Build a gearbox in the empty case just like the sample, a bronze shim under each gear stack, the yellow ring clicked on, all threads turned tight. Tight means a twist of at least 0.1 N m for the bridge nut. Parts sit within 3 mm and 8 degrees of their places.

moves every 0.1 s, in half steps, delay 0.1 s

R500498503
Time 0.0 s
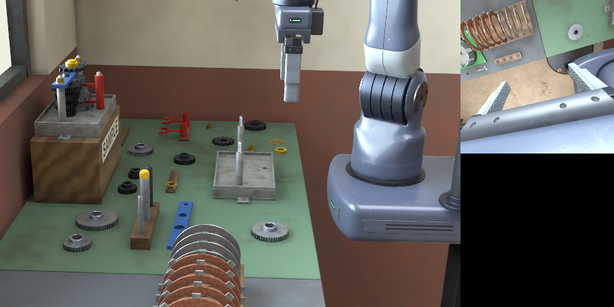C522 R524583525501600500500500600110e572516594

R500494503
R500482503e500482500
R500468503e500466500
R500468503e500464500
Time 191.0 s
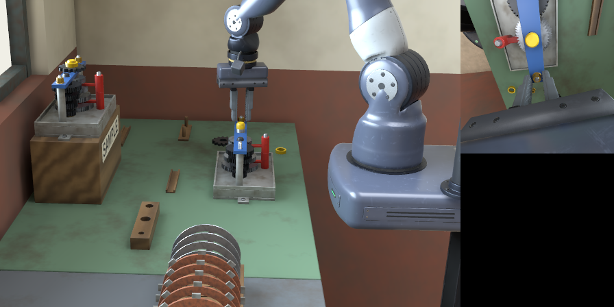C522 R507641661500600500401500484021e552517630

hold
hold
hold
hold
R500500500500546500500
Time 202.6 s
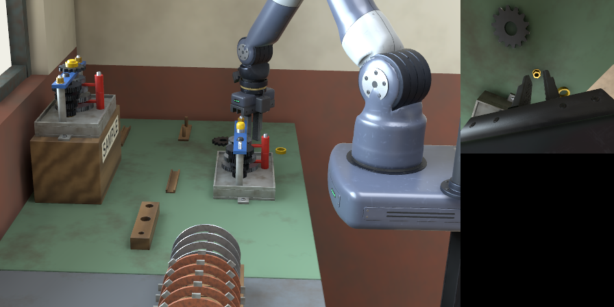C522 R515665689500600500570500571022e542533656

R501516498
hold
hold
R501498498500500500487
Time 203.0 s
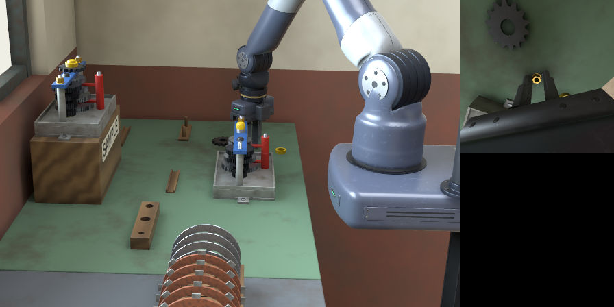C522 R515669689500600500570500572022e541536658

hold
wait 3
R500498500500500500495
R500498500500500500504
hold
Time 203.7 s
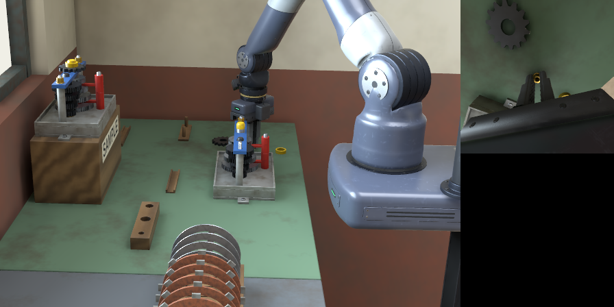C522 R515669689500600500570500572012e541536658

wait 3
R501484498500488500500
R501468498501474498500
R500448493501454498500
R499432484500434500500
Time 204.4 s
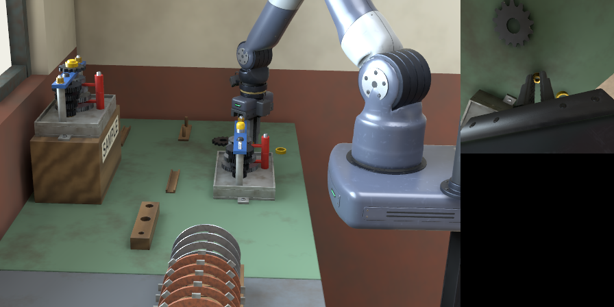C522 R515666689500600500563500578012e542534656

R499426474500424500500
R498430466498424499500
R496434459498424499500
R495440454500424500500
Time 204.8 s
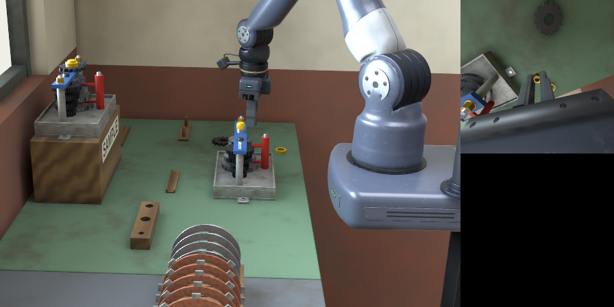C522 R514651684500600500514500599012e548524646

R495446446500424500500
R494450441501424498500
R494456438500424500500
R494460435498422499500
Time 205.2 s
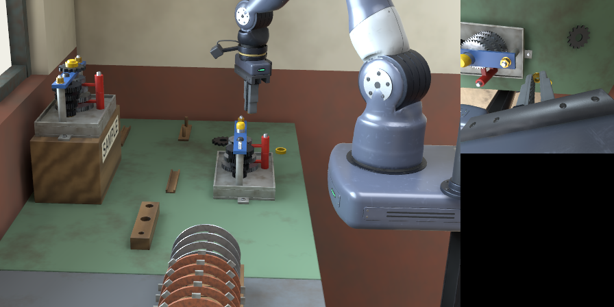C522 R513640675500600500464499593012e554517634

R495464434498424499500
R494466431498424499500
R493468430500424500500
R491472428500424500500
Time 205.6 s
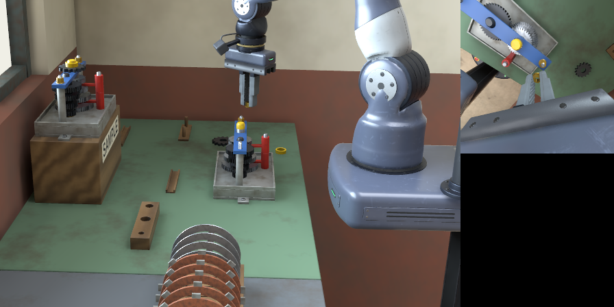C522 R511631658500600500415500552012e561512623

R494474428498424499500
R492476427498422499500
R492480427500424500500
R494484425499424502500
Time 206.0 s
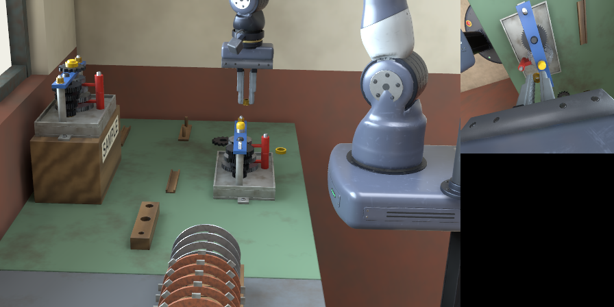C522 R509625643500600501400500496012e567510615

R492488424497424500500
R492498427498426499500
R492518431498424499500
R494536445500428500500
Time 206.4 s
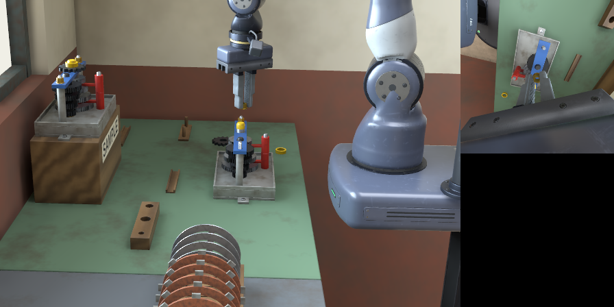C522 R508622626500600501419500442012e571509611

R496540469499446502500
R500534487497466500500
R500518497498484499500
R500506500500496500500
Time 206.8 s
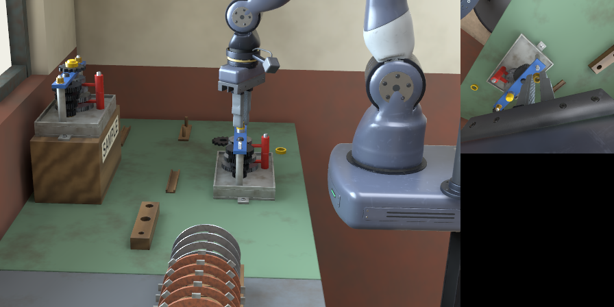C522 R507629618500600500447500415012e565510610

hold
hold
R500502503
R500506503
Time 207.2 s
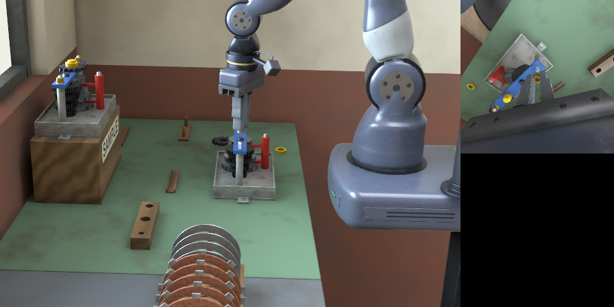C522 R507631618500600500451500413012e564510611

R500508500
R500508500
R500510500
R502510501
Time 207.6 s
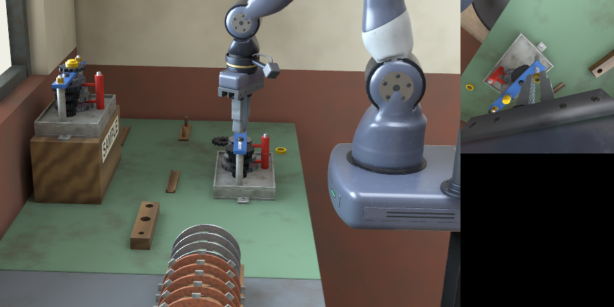C522 R507632618500600500451500413012e563511611

R502510501
R500510500
R500510500
R500510500
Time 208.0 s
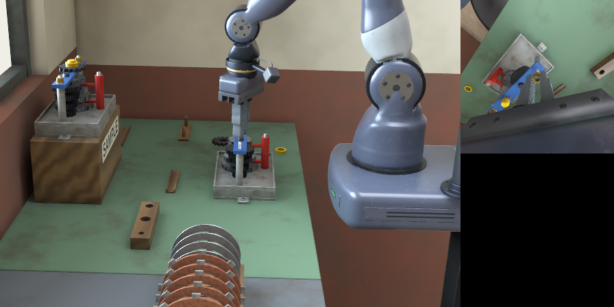C522 R507635618500600500451500413012e561511611

R502508501
R500508500
R499510502
R500510500500498500500
